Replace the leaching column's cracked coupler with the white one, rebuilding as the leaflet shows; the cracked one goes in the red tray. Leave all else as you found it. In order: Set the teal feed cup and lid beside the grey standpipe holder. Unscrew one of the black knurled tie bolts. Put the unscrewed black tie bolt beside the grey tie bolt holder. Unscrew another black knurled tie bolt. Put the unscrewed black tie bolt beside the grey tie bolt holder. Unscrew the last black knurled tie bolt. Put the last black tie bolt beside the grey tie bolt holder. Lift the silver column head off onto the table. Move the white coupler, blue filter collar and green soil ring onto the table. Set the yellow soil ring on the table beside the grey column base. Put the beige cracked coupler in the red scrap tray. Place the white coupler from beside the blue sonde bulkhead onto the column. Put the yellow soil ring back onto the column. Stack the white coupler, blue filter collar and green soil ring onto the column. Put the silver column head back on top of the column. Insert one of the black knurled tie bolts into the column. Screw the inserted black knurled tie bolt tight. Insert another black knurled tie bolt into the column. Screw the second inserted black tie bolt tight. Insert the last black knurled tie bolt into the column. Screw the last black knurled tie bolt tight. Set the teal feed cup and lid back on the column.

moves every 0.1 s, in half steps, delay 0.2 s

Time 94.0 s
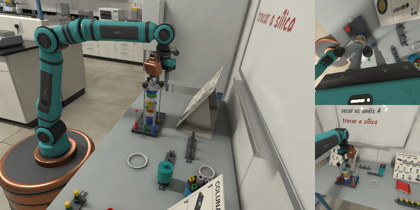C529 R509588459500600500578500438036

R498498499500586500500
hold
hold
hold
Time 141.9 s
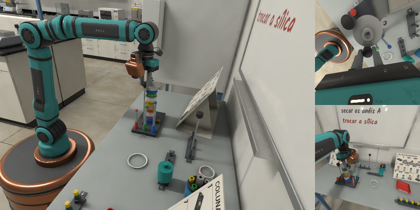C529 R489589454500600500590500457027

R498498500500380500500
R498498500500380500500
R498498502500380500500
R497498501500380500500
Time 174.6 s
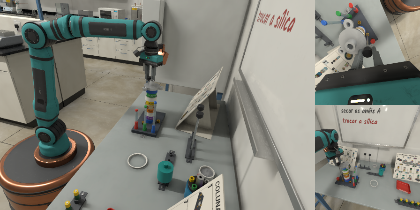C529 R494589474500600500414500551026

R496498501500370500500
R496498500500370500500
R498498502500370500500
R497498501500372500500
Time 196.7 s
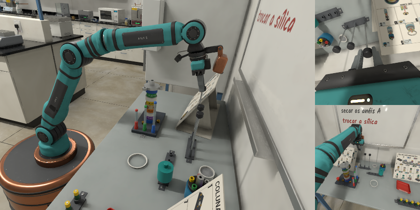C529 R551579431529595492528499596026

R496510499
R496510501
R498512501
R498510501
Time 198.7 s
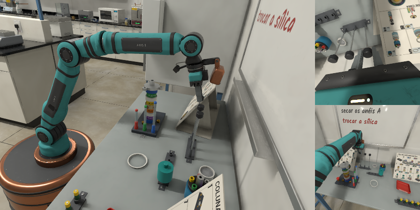C529 R550591430529595492528499596026

R498510501
R498508501
hold
R498496501
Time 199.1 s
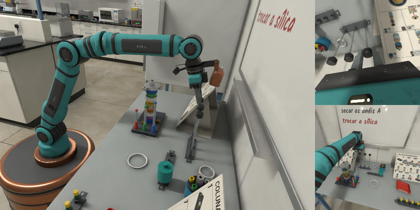C529 R550593430529595492528499596026

hold
hold
hold
hold
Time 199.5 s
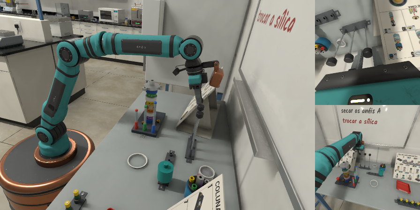C529 R550593430529595492528499596026

hold
R499498502500500500516
hold
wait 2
R496496501
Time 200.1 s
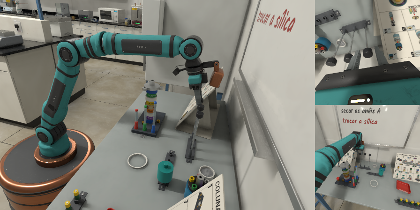C529 R550593430529595492528499596042

R496474501
R496446501
R482420511499500502500
R463408523500500506500
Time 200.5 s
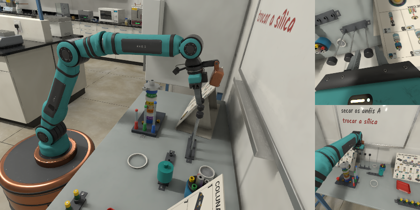C529 R550591430529595492528499596042

R435422542503500510500
R412446555504498513500
R397472563504498515500
R391482564505498517503
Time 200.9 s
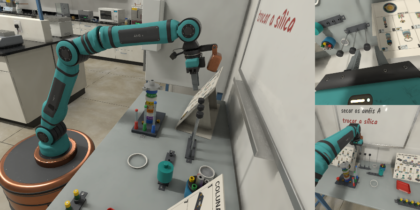C529 R543577435525597493528500596042

R390488566505498517500
R390488566505498519500
R390488568505498519500
R392488567505500517500
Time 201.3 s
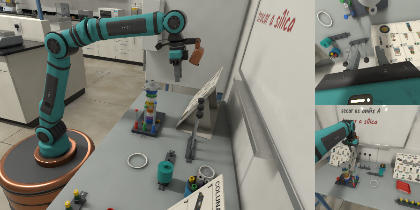C529 R524575446515599496526500597045

R395500563505500517500
R402516559505498517500
R426544542504498514500
R455570526
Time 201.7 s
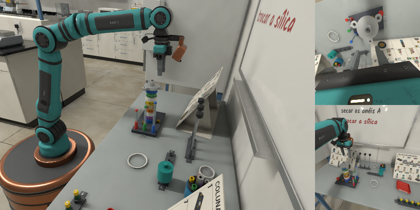C529 R505574458505600498526500597045

R480578511
R493568504
R498544501
R498520501
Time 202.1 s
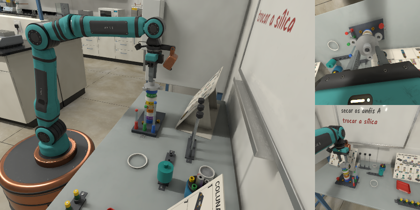C529 R497586463500600500525500597045

hold
hold
hold
hold
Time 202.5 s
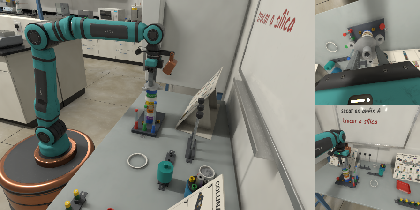C529 R497590463500600500525500597045

hold
hold
R498498499
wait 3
R498498501500500500475
hold
hold
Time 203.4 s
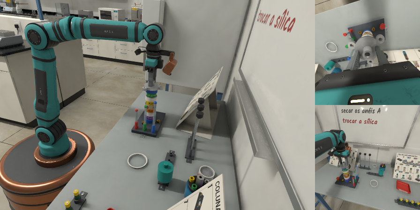C529 R497590462500600500525500597045

hold
R498496501
R497472503500500500494
R498442509
R496428540
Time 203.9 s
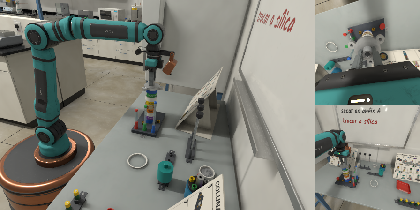C529 R497590462500600500525500597026

R493438576
R493472607
R490504622
R492540622
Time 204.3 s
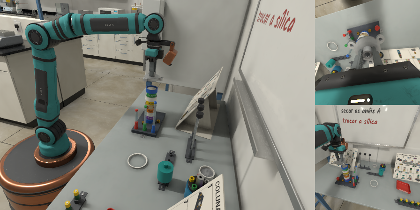C529 R497579471500600500525500597026

R492562614
R492580603
R493592593
R493600586
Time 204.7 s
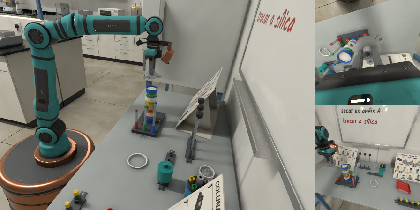C529 R496587492500600499525501597026

R494604582
R493604578
R493606576
R494612566
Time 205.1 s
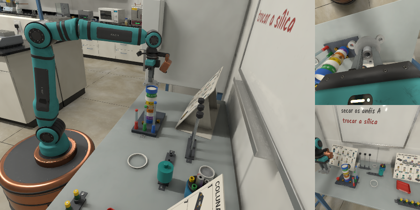C529 R495605508500600499525501597026

R495618553
R496612532
R497596513
R496568501
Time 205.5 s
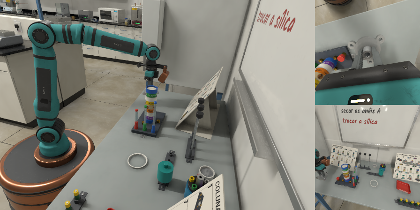C529 R495626519500600499525501597026

R498546499
R498530499
R498524499
R498516499
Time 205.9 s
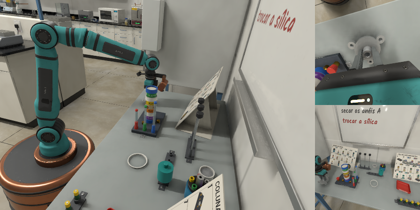C529 R494639520500600500525500597026

hold
hold
R498500499500500500520
hold
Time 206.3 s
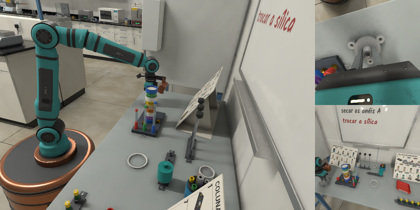C529 R494641520500600500525500597026

hold
hold
R498494499
R498472499
R499442498
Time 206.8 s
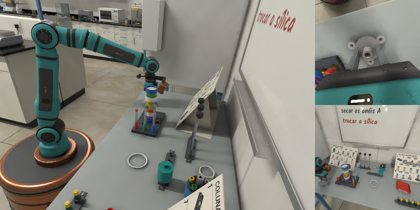C529 R494642520500600500525500597046

R500410492
R499390482500500500506
R500382461
R500382444500500500510
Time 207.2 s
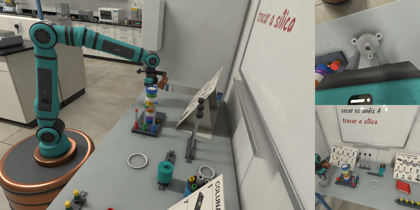C529 R494631520500600500525500597046

R500390430
R501394423500500500514
R501398417
R503400415500500500506
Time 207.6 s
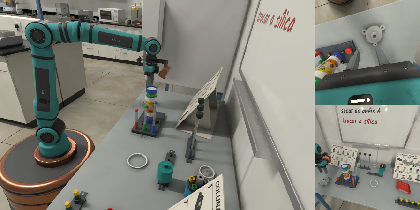C529 R495611510500600500525500597054

R504406410
R504414404500500500506
R504428394
R503444385498500501508
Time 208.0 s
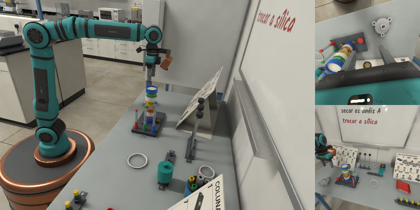C529 R496594494500600501525499597072

R504468381
R504492381
R502528402
R501562432
